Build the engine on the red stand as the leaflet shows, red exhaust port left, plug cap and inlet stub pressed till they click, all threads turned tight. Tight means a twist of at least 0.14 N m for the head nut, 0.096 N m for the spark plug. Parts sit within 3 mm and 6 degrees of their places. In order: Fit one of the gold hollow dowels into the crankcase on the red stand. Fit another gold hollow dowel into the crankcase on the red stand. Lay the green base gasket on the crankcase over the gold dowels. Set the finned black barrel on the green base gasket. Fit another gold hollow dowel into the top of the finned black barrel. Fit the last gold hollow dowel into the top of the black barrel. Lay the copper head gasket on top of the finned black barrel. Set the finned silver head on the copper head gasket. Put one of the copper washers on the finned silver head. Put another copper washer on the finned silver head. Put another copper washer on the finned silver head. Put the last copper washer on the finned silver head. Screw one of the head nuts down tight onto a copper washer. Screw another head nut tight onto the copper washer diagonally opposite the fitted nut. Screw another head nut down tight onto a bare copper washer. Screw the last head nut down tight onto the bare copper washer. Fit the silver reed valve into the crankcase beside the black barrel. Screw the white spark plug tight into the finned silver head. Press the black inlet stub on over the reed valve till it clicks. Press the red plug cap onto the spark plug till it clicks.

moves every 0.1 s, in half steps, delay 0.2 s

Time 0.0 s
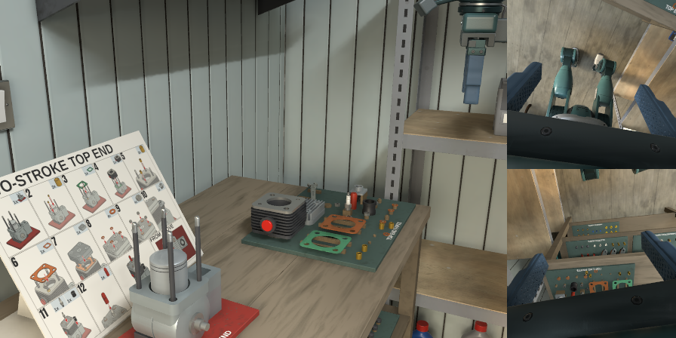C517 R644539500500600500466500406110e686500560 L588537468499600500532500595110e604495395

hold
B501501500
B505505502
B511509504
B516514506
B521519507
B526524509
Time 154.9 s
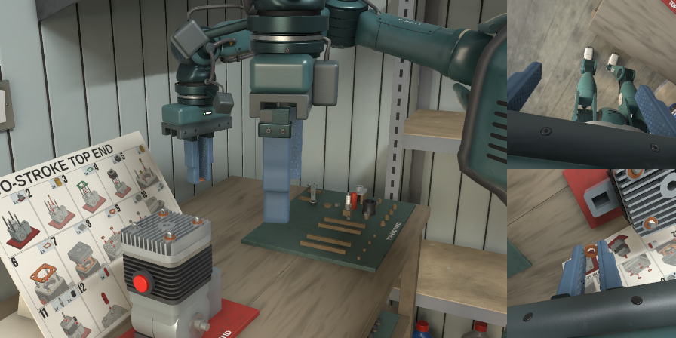C517 R476570461500600501433501426015e541507503 L508544368499600500515500599110e534485298

R433502409501478501500
R444506424500482503500
R455512444500486503500
R472522468
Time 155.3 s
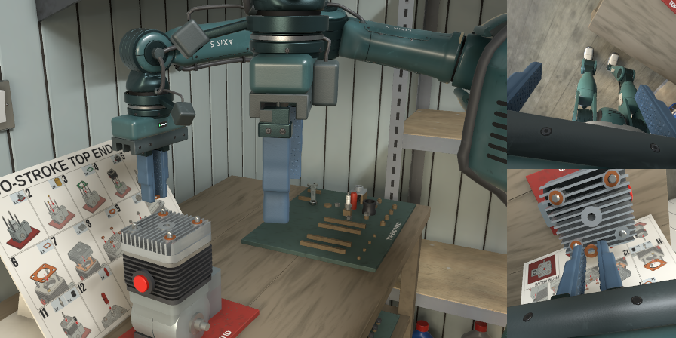C517 R461570441499600501445501416015e528511480 L508544368499600500515500599110e534485298

R488526487
R497518500
hold
R500502503
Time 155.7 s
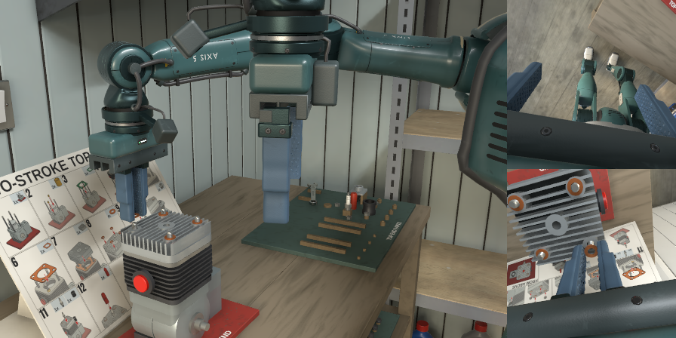C517 R456574434498600501449500414015e524516468 L508544368500600500515500599110e534485298

hold
hold
R500504500500498500500
R500510500
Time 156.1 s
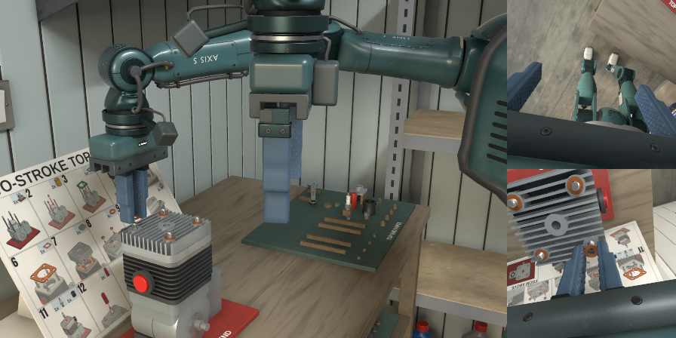C517 R456575435498600501449500414015e524516468 L508544368500600500515500599110e534485298

R500512500
R500508500
R500506500
R500506500
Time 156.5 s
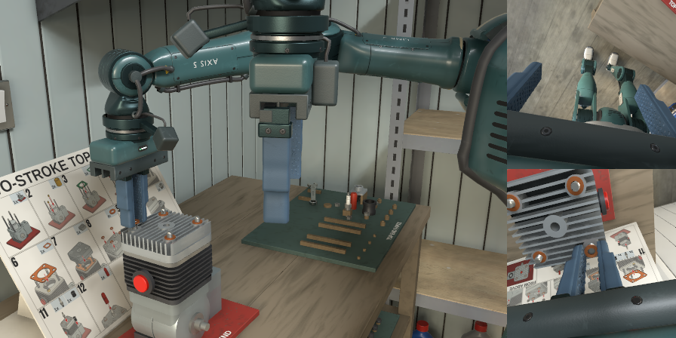C517 R456577435498600501450500413015e524517468 L508544368500600500515500599110e534485298

R500508500
R500508500
hold
hold
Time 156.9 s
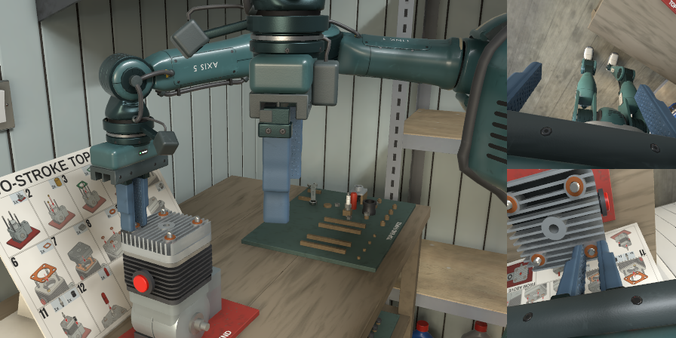C517 R456579435498600501450500413015e524518468 L508544368500600500515500599110e534485298

hold
R500500500499500499510
R500500500499500499508
hold
hold
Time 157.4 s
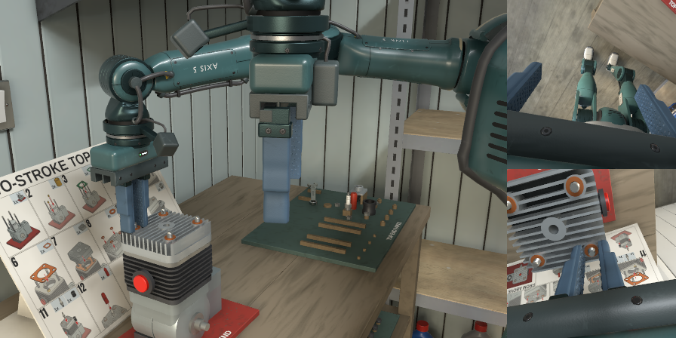C517 R456579435499600501450500413022e524518468 L508544368500600500515500599110e534485298

hold
hold
hold
R501482501
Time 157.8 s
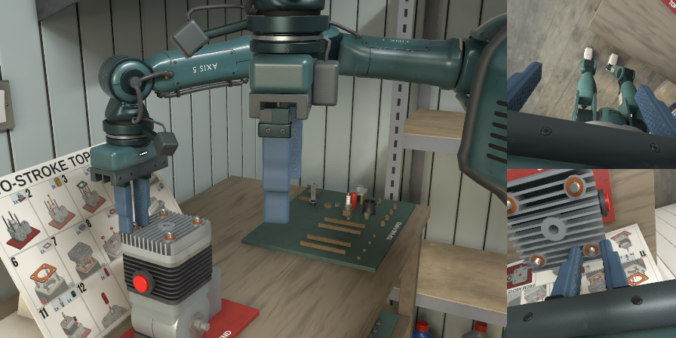C517 R456579435499600501450500413023e524518468 L508544368500600500515500599110e534485298

R504464510500502500500
R519460537500508500500
R537470567501512499500
R549474592500516500500
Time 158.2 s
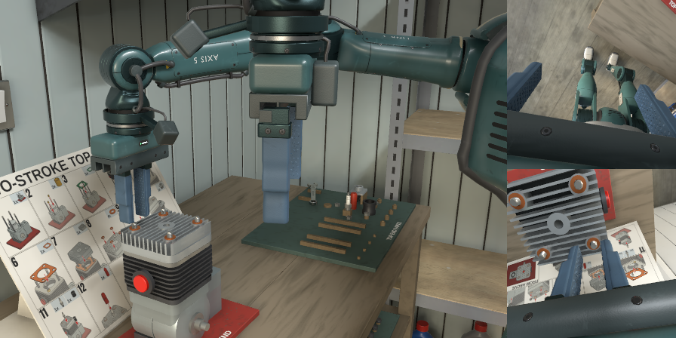C517 R456575435499600501449500414023e524516469 L508544368500600500515500599110e534485298

R560478603500518500500e550468613
R567482608500520500500e561470610
R571488606500522497500e567482602
R575498605500522497500e575490597
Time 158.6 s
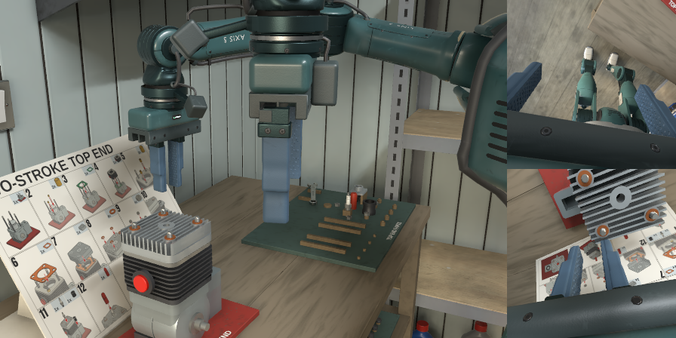C517 R466570453498600501440500420023e532510490 L508544369500600500515500599110e534485298

R577504604500520500500
R580512601500520500500
R582518598500520497500
R584526594500520497500
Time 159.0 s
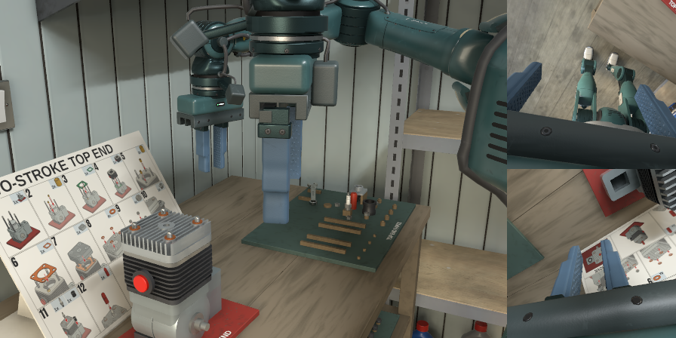C517 R484569478498600501427499431023e548507511 L508544368500600500515500599110e534486298

R586530590500520500500
R587536586500522500500
R588540584500522497500
R587544583500520497500
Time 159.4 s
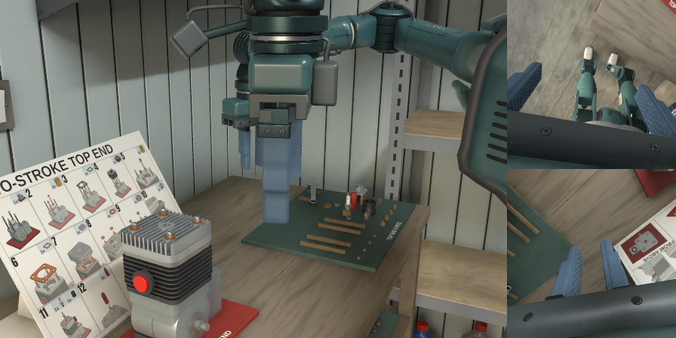C517 R502575498499600501418499443023e568512526 L508544368500600500515500599110e534486298

R587544583501520499500
R587544583500520500500
R587544583500520500500
R587544583501520499500
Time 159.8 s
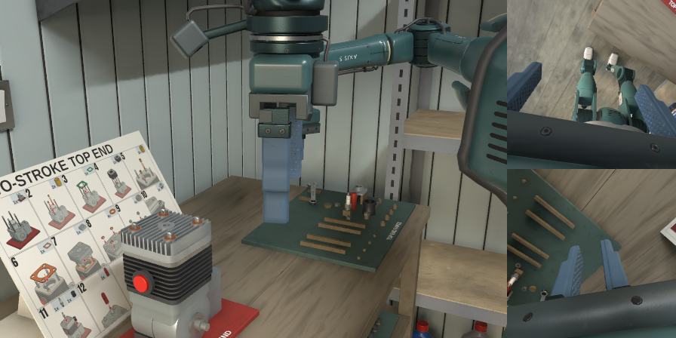C517 R521584515500600501410500456023e590520534 L508544368500600500515500599110e534486298

R587544583501520499500
R587542583500522500500e591534482
R587542583500522500500e583534479
R586544581500520500500e570530478
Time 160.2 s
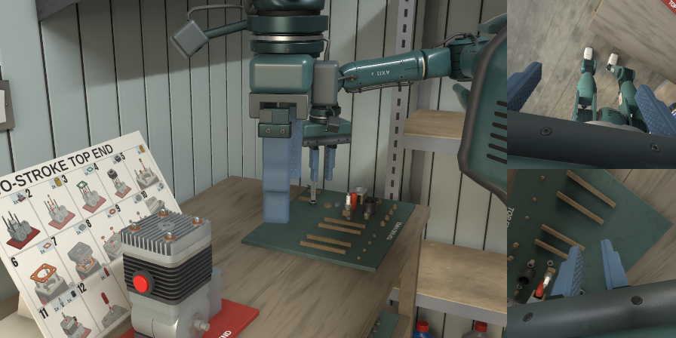C517 R540594533500600501405500470023e612527534 L508544368500600500515500599110e534486298

R587544583501520499500e563524476
R584542580501520499500
R577542575503518500500
R562546560500514500500
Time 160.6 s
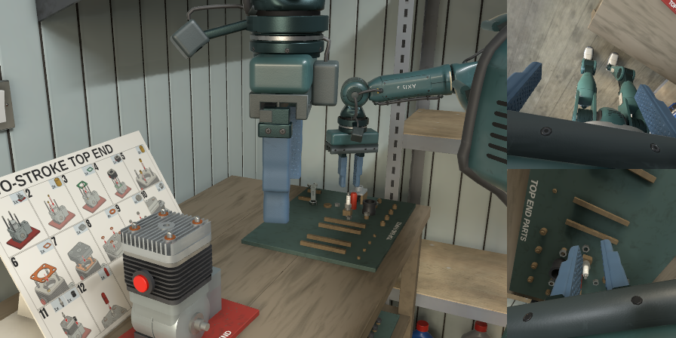C517 R557602548500600500401500483023e628534529 L508544368500600500515500599110e534485298

R544550541500510500500
R524546522e501504499
R507536507e496504501
R499518501
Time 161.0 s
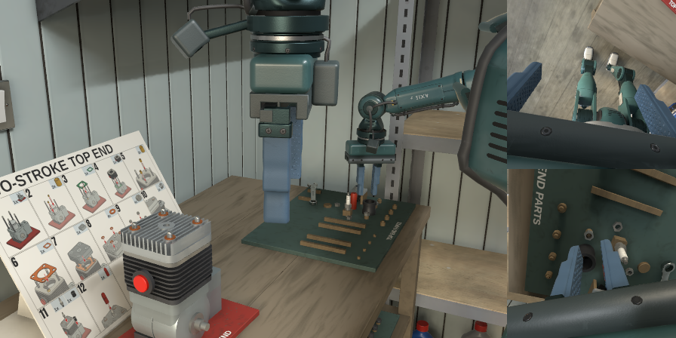C517 R571613561500600500400500494023e634535527 L508544368500600500515500599110e534485298

R499506499
hold
hold
R500516500
R500530500
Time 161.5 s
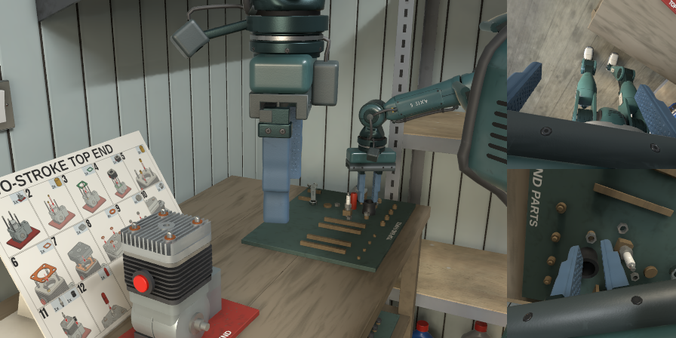C517 R571617562500600501400500494023e633535527 L508544368500600500515500599110e534485298

R500534500e480484511
R499530499e474480514
R499526499e481482509
R501520499500502500500e483492508
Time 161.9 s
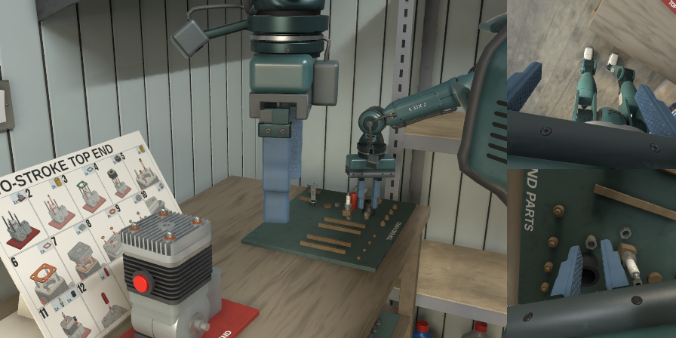C517 R571622562500600501400500494023e630534528 L508544368500600500515500599110e534485298

R501510499
R500502500
hold
R500500500500500500477
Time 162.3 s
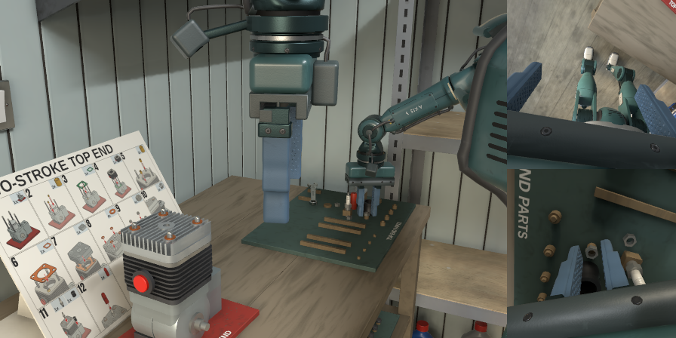C517 R571626561501600501400501495023e627531530 L508544368500600500515500599110e534485298

hold
hold
hold
hold
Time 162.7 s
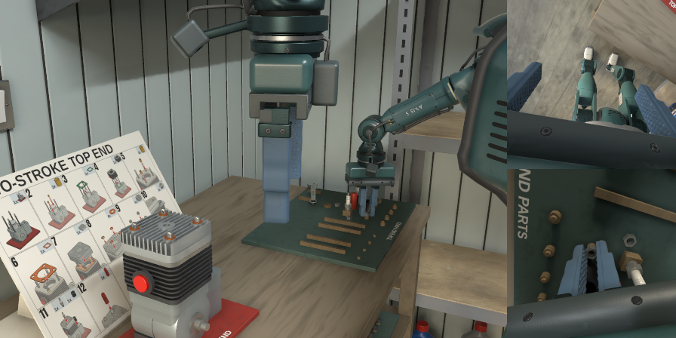C517 R571626561500600501400500495013e627531530 L508544368500600500515500599110e534485298

hold
R500482500
R497464497500498500500e511488497
R482460481500490500500
R467464462500484500500
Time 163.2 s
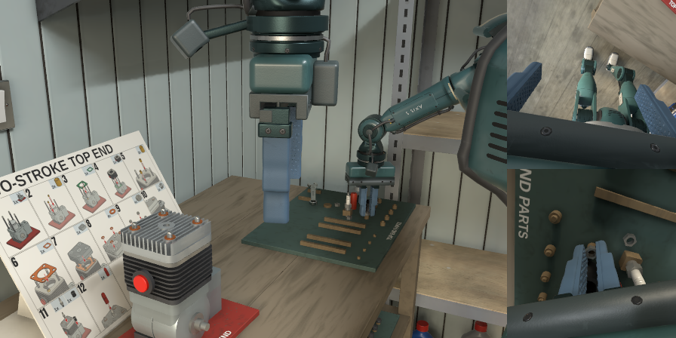C517 R571625561501600501400501495012e628531530 L508544368500600500515500599110e534485298

R448462445500476500500
R435456429499468499500
R426452419499462499500
R423450413500462500500
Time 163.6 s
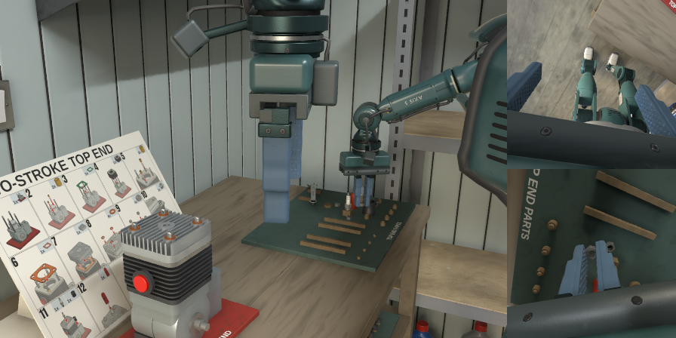C517 R565616554500600501401500484012e628529530 L508544368500600500515500599110e534486298

R422450412500460500500
R420448410500460500500
R419448412499460501500
R419450412499460501500
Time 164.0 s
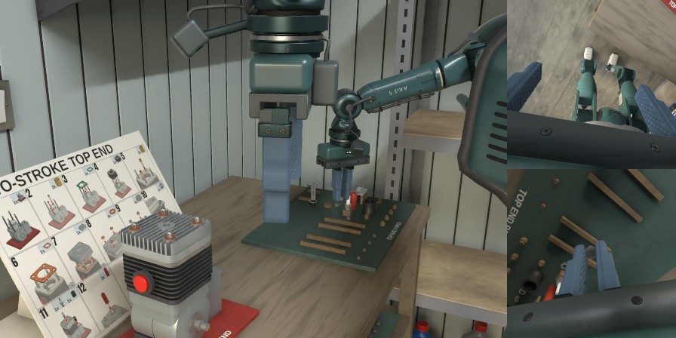C517 R548605537500600501410501457012e620528532 L508544368500600500515500599110e534486298

R420450413500460500500
R422448412500462500500e402476502 Le499500501
R422448412500462500500
R420448413500460500500
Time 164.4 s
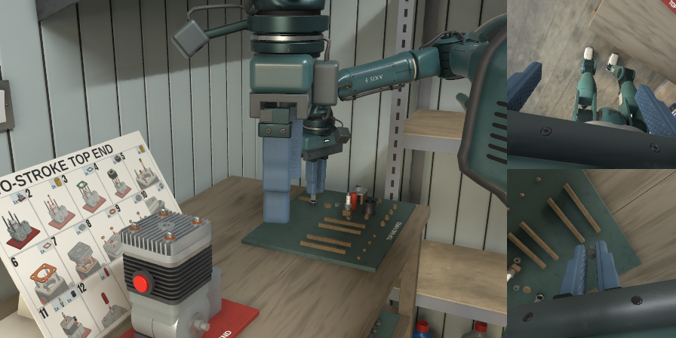C517 R531594518500600501426501433012e603526535 L508544368499600500515500599110e534486298

R420452413499460499500
R419450412499460501500
R422452409499460501500e396466458
R424456406499460501500
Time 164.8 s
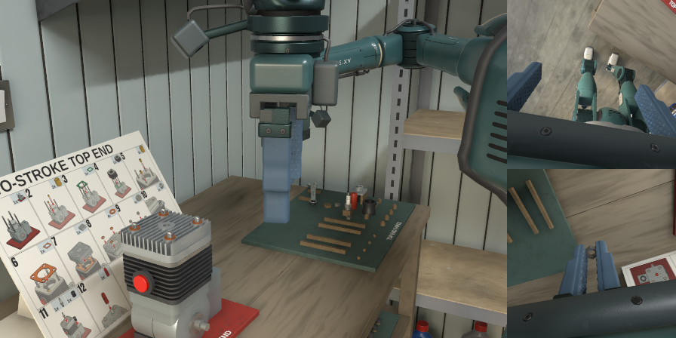C517 R514583499500600501449501414012e580520532 L508544368500600500515500599110e534486298

R426464402500462500500
R429472396500462500500
R433478392500460503500
R438482388500460503500e418486420
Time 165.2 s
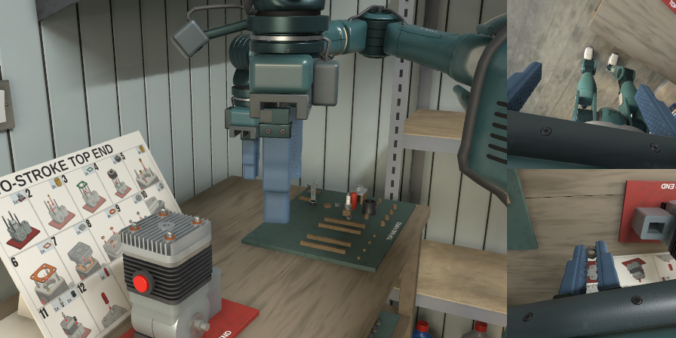C517 R497574479500600501476501403012e559513521 L508544368499600500515500599110e534486298

R442490384499460501500e422490412
R443496383499460501500e427500406
R448500384499462501500e436506404
R452502391500464503500e446508402
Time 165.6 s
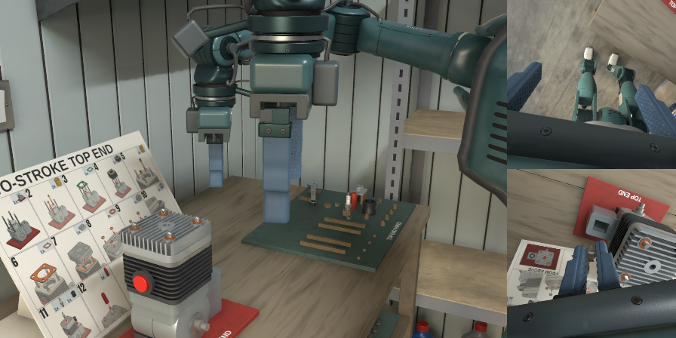C517 R483570455499600501505501400012e540511504 L508544368499600500515500599110e534486298

R460504406500468503500e458506410
R469512427500476500500
R480522458500488500500
R492528483499496501500
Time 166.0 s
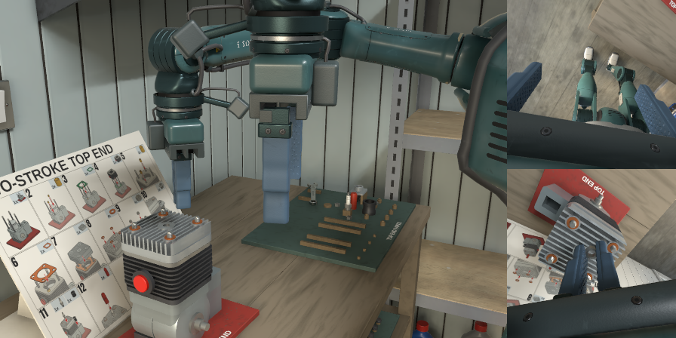C517 R473570432499600500531501405012e529512483 L508544368500600500515500599110e534486298

R497520497
hold
hold
R500500500
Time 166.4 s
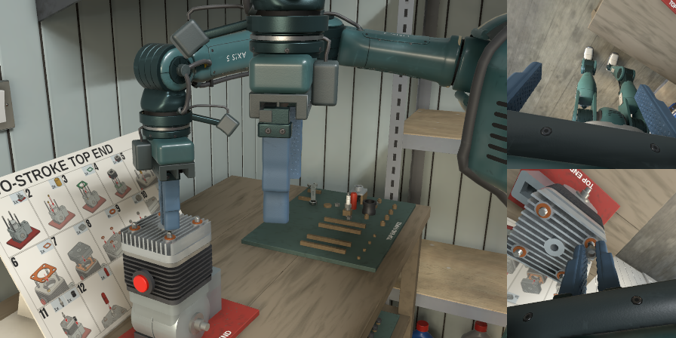C517 R471575426499600500537500407012e526515477 L508544369500600500515500599110e534486298

hold
R501506501
R500510500
R500510500
R500508500
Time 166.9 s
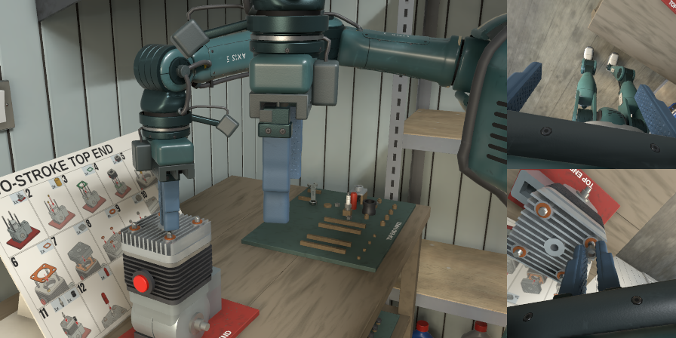C517 R470575426498600500537500407012e526515478 L508544368500600500515500599110e534486298

R500506500
R500504500
R500504500
R500506500
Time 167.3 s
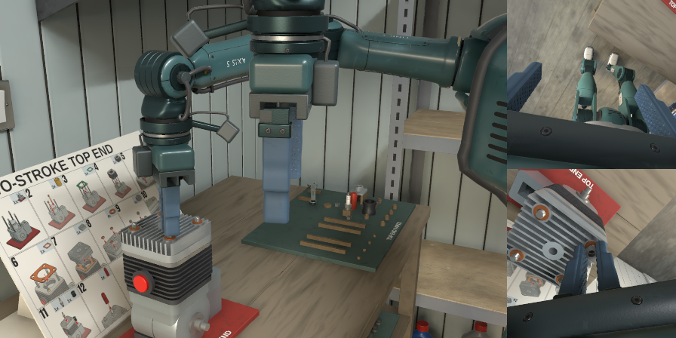C517 R471577426498600500537500407012e526516478 L508544368500600500515500599110e534486298

hold
hold
R500502500501548499500
R500502500501594499500
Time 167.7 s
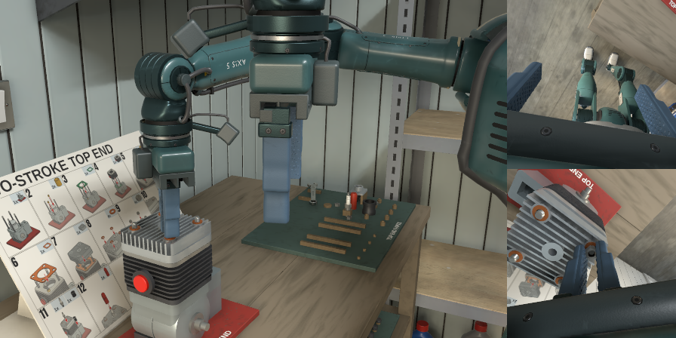C517 R471578426498600500537500407012e526517478 L508544368500600500515500599110e534486298

R500502500499614499500
R500502500499616499500
R500502500500618500500
R500502500500618500500
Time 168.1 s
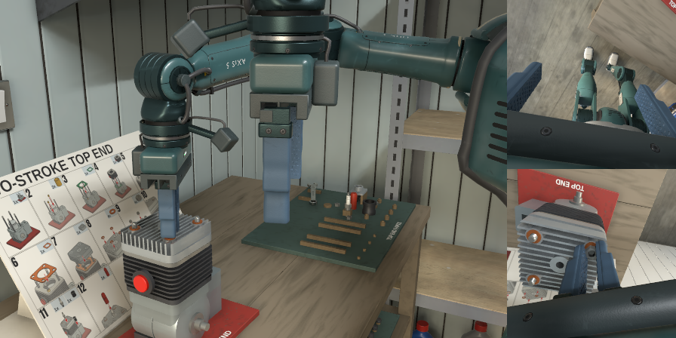C517 R471578426498600501494501400012e526516477 L508544368500600500515500599110e534486298

R500502500500616500500e500488494
R500502500500616500500
R500502500499618499500
R499502501499618499500
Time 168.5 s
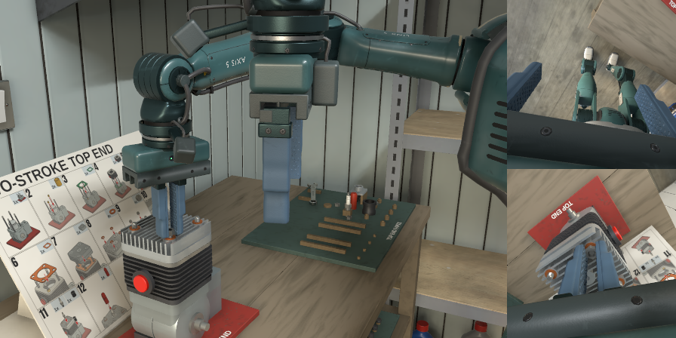C517 R470578426498600502415500448012e526514476 L508544368500600500515500599110e534486298

R499502501500616500500
R499502501500616500500e502490496
R500502503500616500500
R500502503500618500500
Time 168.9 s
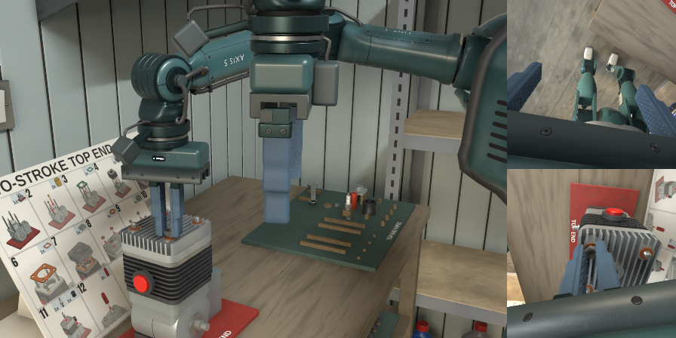C517 R470578426499600502402499520012e526513475 L508544368500600500515500599110e534485298

R500502503500618500500
R501504501499616499500e500484492
R501504501499616499500
R501504501500618500500
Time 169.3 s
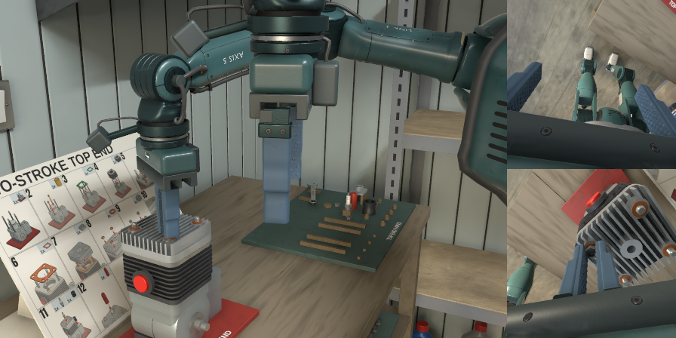C517 R470578426500600502461498592012e526511474 L508544368500600500515500599110e534486298

R503504503501616499500
R503504503500616497500
R503504503499616499500
R503504503500618500500
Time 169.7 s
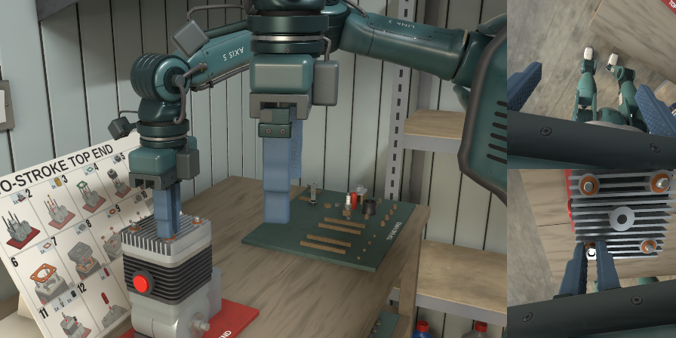C517 R470578426500600501543500590012e527507473 L508544368500600500515500599110e534486298

R503504503501618499500
R503504503500616497500
R504504502500616497500
R504504502501610499500
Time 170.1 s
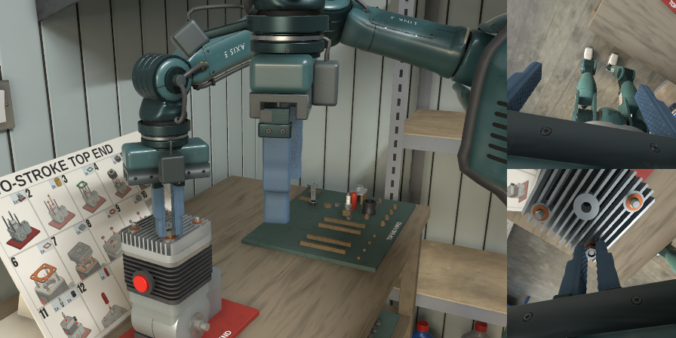C517 R470578426499600500597501526012e527504472 L508544368500600500515500599110e534486298

R504504502501578499500
R501504501500540497510
R501504501501514499509
R501500501500504500500
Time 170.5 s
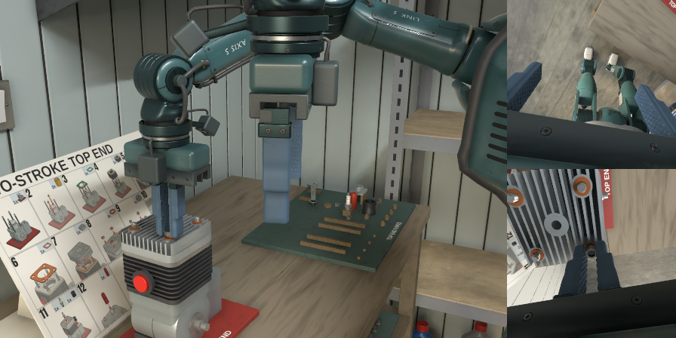C517 R470577426499600500589501454012e528501470 L508544368500600500515500599110e534486298

hold
hold
hold
R499500499500450500500
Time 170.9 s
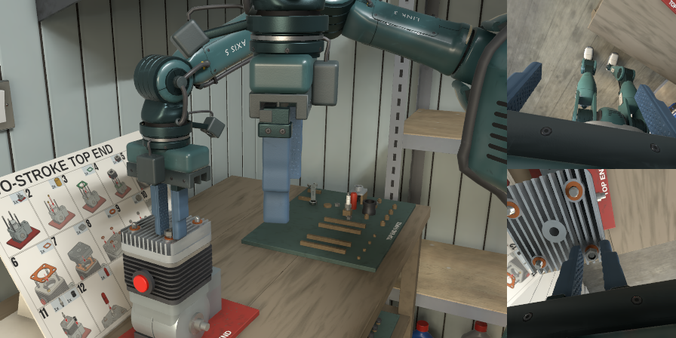C517 R471578427499600500585501448021e528501470 L508544368500600500515500599110e534486298

R499500499500400500500
R499500499500378500500
R499500499500378500500e498512504
R499500499500378500500
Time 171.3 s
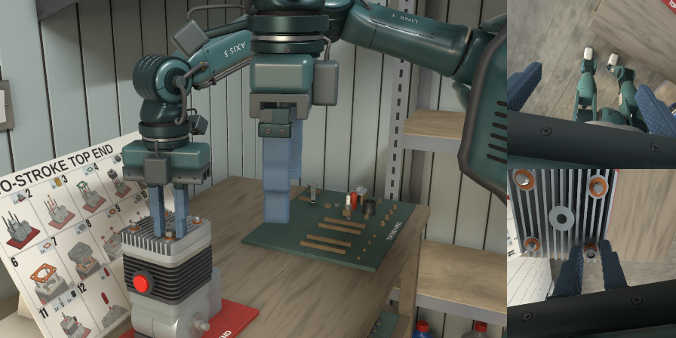C517 R470578427500600500600500492021e527503471 L508544368500600500515500599110e534486298

R499498499499378501500
R500500500499378501500
R500500500501378501500
R500500500501378501500
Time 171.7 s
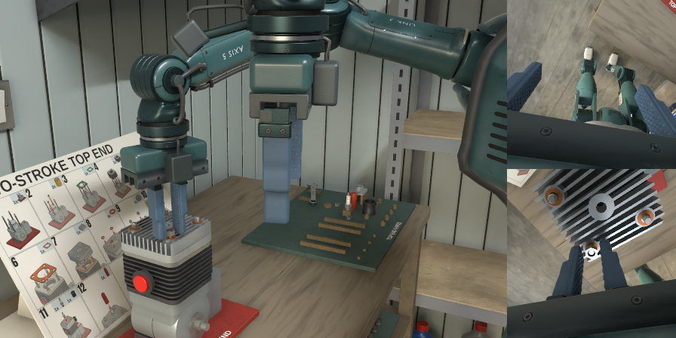C517 R470578426500600500569500572021e527506472 L508544368500600500515500599110e534486298

R499500499500378500500
R500500500500378500500
R500500500500378500500
R500500500500378500500e500506503
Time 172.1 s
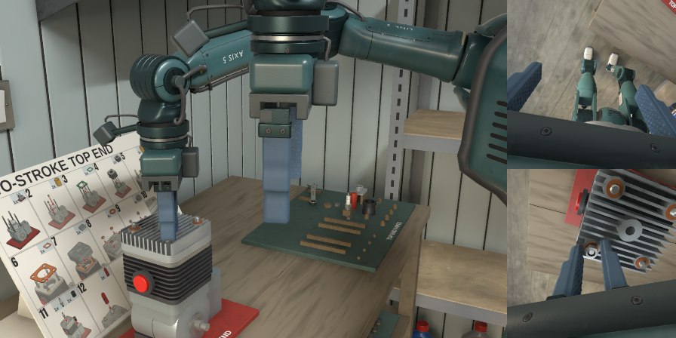C517 R470578426500600501487499599021e526510474 L508544368500600500515500599110e534486298

R500498500499378501500
R500498500499376501500
R500500500501376501500
R500500500501378501500
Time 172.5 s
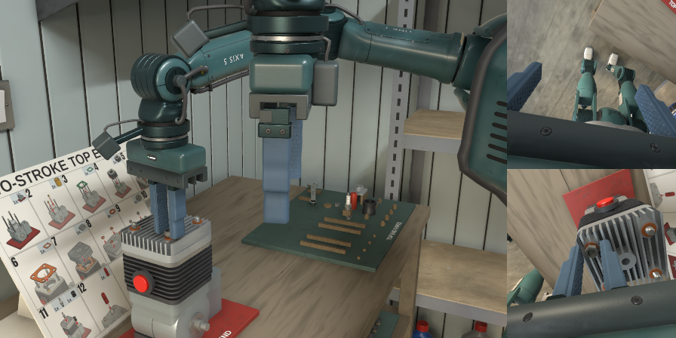C517 R470578426500600502421499561021e526511475 L508544368500600500515500599110e534486298

R499500501500378500500
R499500499500378500500
R499500499501378501500e499506501
R500500500501378501500
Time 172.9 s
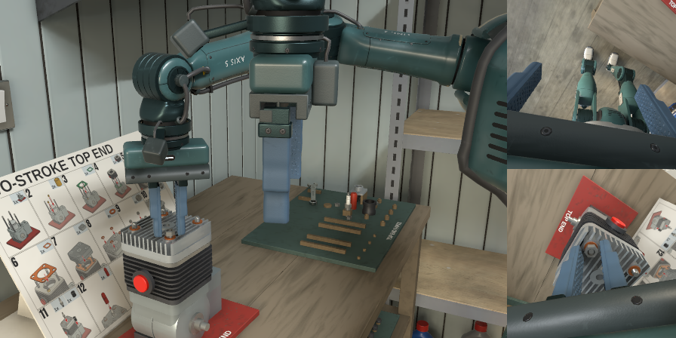C517 R470578427499600501406499465021e526514476 L508544368500600500515500599110e534486298

R500500500500380500500
R500500500501392499500
R500500500500412500479
R501500499500448500500
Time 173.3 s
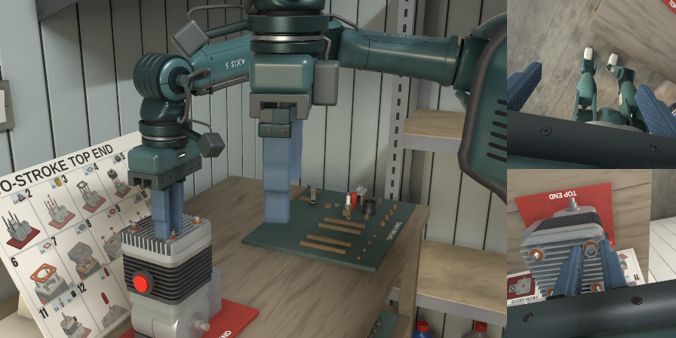C517 R470578426498600501457500410021e526516477 L508544368500600500515500599110e534485298

R500500500500480500500
hold
hold
hold
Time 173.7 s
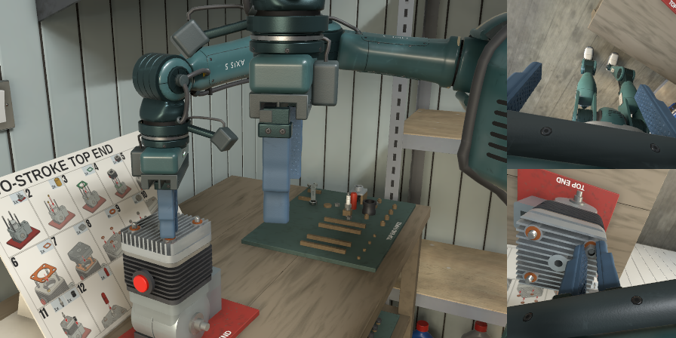C517 R470578426499600500499500400012e526517477 L508544368500600500515500599110e534485298

R500500500500548500500
R500500500500596500500e500484494
R500500500500616500500
R500500500500618500500
R500500500500618500500
